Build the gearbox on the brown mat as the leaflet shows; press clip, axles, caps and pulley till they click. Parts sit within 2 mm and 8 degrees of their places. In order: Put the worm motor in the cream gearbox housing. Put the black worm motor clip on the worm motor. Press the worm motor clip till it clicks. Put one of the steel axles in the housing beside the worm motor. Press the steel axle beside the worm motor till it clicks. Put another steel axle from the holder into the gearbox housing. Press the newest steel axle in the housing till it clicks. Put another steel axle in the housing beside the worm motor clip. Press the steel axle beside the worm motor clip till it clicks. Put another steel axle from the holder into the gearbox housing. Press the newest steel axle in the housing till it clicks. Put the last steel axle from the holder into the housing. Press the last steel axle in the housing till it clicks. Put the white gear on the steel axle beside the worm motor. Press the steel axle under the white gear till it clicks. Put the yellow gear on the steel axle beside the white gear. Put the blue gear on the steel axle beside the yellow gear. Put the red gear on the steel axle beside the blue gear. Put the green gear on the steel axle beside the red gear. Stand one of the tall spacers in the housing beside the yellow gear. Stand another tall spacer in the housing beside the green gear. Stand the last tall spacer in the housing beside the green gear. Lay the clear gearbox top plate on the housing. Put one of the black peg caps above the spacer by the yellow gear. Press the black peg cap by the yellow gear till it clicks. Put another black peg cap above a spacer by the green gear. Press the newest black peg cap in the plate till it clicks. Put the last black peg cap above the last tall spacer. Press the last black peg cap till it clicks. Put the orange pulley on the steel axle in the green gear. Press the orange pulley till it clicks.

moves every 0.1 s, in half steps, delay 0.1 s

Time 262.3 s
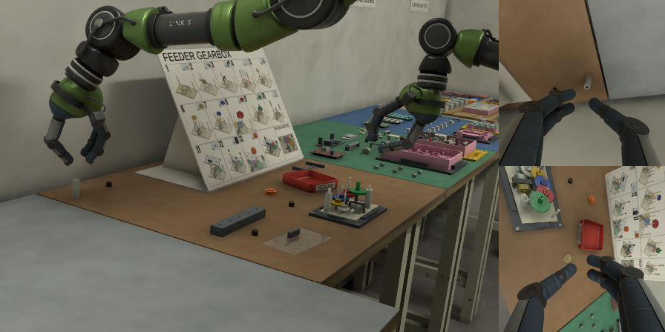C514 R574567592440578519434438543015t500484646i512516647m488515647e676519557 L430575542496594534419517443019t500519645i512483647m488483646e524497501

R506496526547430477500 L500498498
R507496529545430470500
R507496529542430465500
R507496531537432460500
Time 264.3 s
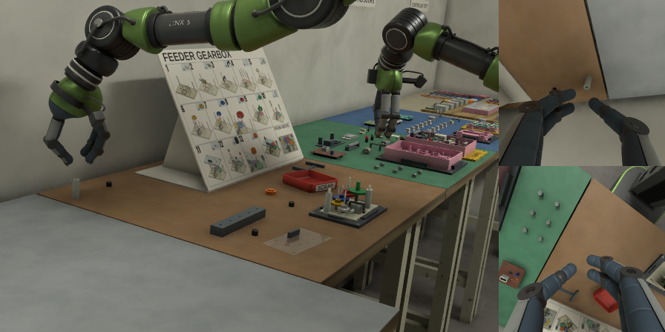C514 R581567624500600500514500401015t500484646i512516647m488515647e656525562 L430575542496594534420518443019t500519645i512483647m488483646e524497501

R503502505
hold
hold
hold
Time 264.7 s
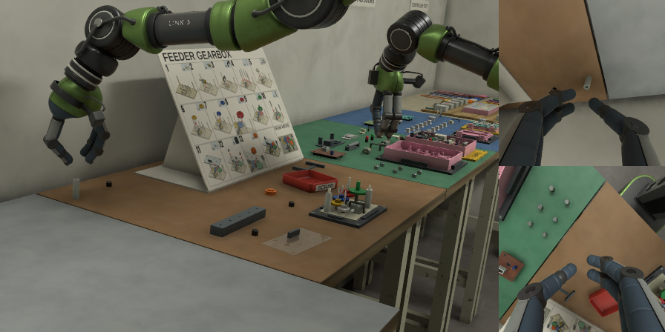C514 R581567626500600501525500403015t500484646i512516647m488515647e657525561 L430575542496594534420518443019t500519645i512483647m488483646e524497501

hold
hold
R502498499
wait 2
L500496498
hold
R502498499e495514503 Le500514500
Re493526504 Le505530497
Re490540506 Le509546496
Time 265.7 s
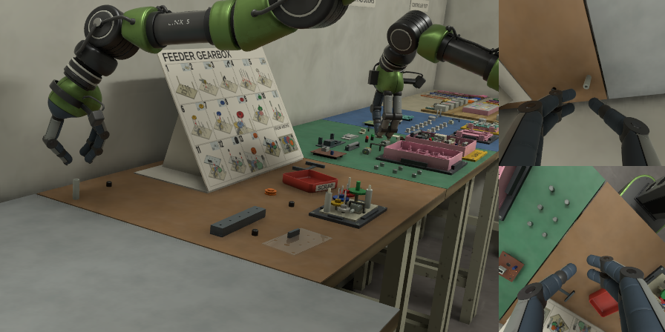C514 R581567626500600501525500403015t500484646i512516647m488515647e657525561 L430575542496594534419518443019t500519645i512483647m488483646e523497501

R500496500e488546507 Le509552498
Re485550509 Le507556498
Re485552511 Le507556498
Re483552510 Le504554499
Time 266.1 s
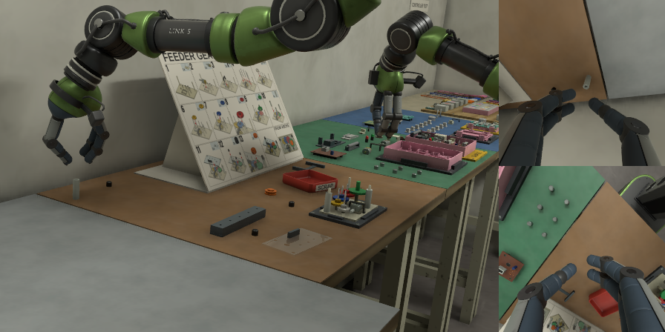C514 R581567626500600501525501403015t500484646i512516647m488515647e655532562 L430575542496594534420517443019t500519645i512483647m488483646e525506500

Re483550510 Le502550500
R502500499e483546510 Le500544500
Re485540509 Le500536502
R502500500e488530507 Le498526501
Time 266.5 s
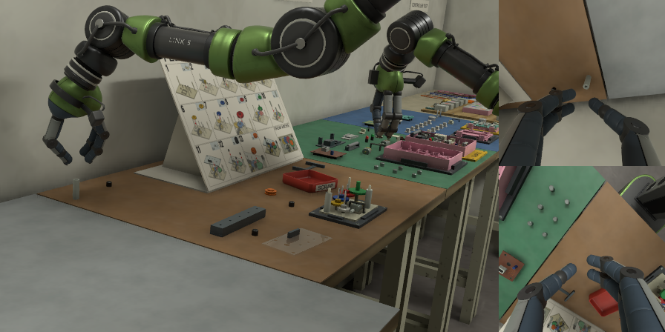C514 R581567626500600501525501403015t500484646i512516647m488515647e653541563 L430575542496594534420517443019t500519645i512483647m488483646e526515500

Re490520506 L502500499
hold
hold
hold
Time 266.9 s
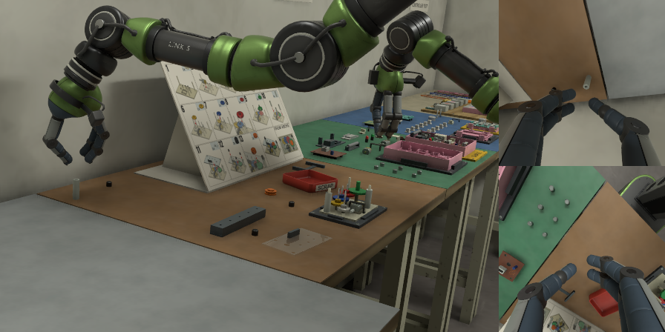C514 R581567626500600501525501403015t500484646i512516647m488515647e652545564 L430575542496594534419518443019t500519645i512483647m488483646e526519500

L499510504
L496522507
L496534509
L496536509
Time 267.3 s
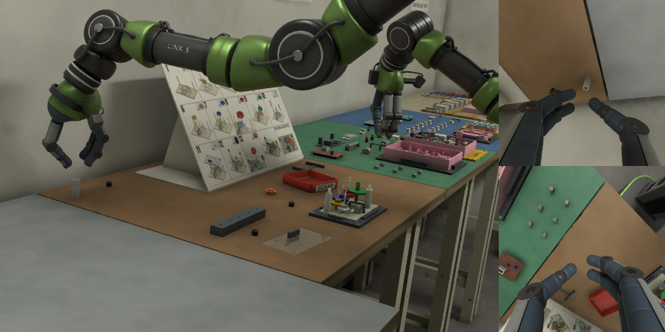C514 R581567626500600501525501403015t500484646i512516647m488515647e652545564 L429578543496594534420518443019t500519645i512483647m488483646e526518500

L499536506
L500534502
L502528500
L500522498
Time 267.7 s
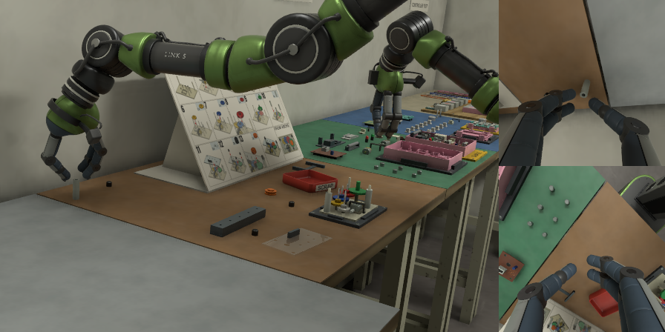C514 R581567626500600501525500403015t500484646i512516647m488515647e652545564 L429584544497594534420518443019t500519645i512483647m488483646e524516501

hold
hold
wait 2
Lt500495500i500505500m500505500
hold
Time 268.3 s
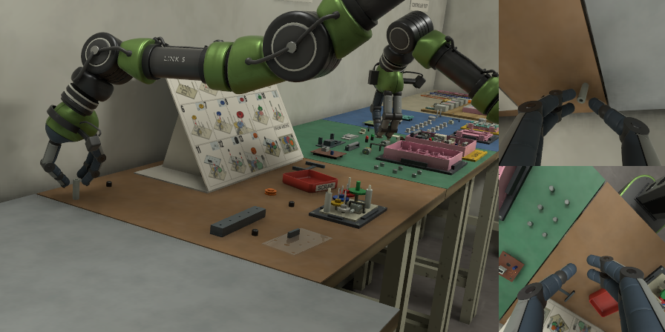C514 R581567626500600501525500403015t500484646i512516647m488515647e652545564 L428586544496594534419518443019t500519645i512483647m488483646e523516502

Li500506500
Lt500495500i500506500m500505500
Lt500495500i500506500m500505500
Lt500495500i500506500m500505500
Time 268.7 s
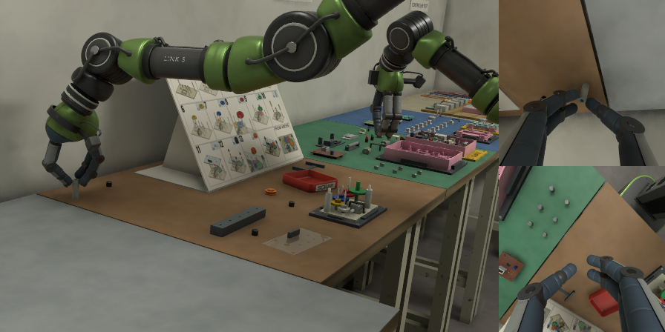C514 R581567626500600501525500403015t500484646i512516647m488515647e652545564 L428586544496594534420518443008t500513645i512489647m488488647e523516502

Lt500501500i500501499m500505500
Lm500505500
Lt500495498i500506498m500501499
Lt500492497i500506498m500501498
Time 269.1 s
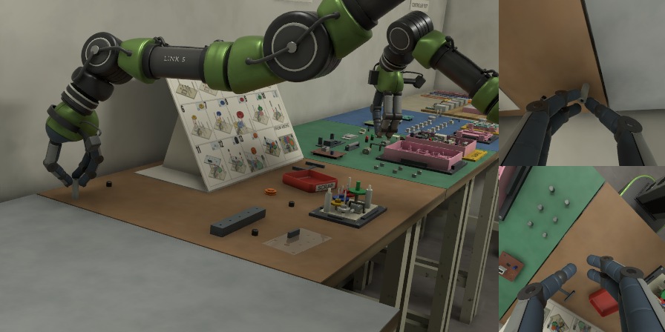C514 R581567626500600501525500403015t500484646i512516647m488515647e652545564 L428586544496594534420518443005t500513646i512489647m488493647e523516502

L502496500t500493498m500500499
L502490500i500507498
L502482500
L502472499t500496499
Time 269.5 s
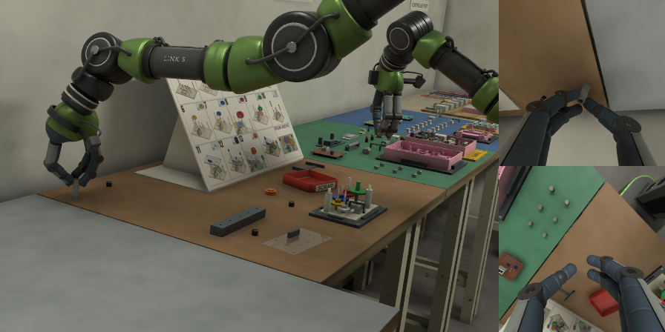C514 R581567626500600501525500403015t500484646i512516647m488515647e652545564 L428586544496594534420518443001t500510645i512489648m488494645e523516502

L504466499
L502464499
L502472499
hold
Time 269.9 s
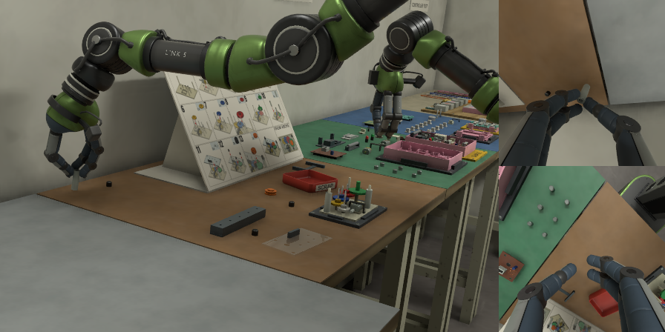C514 R581567626500600501525500403015t500484646i512516647m488515647e652545564 L428581544496594534420517443001t500510646i512489648m488494646e524517501

hold
hold
L518486502
L537476507500502500500
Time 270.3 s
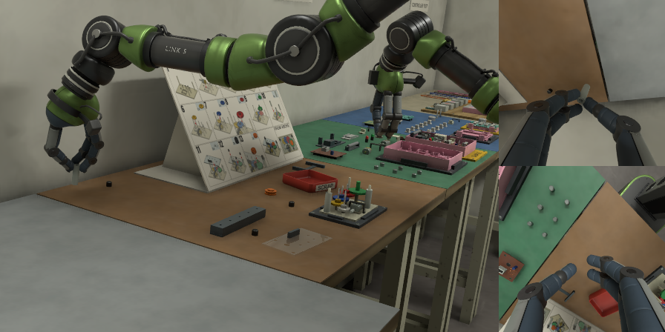C514 R581567626500600501525500403015t500484646i512516647m488515647e652545564 L428579544496594534419517443001t500510646i512489648m488494646e524517501

L570468515500504498500
L596470520500506498500
L620474524501508496500
L631478527501510496500
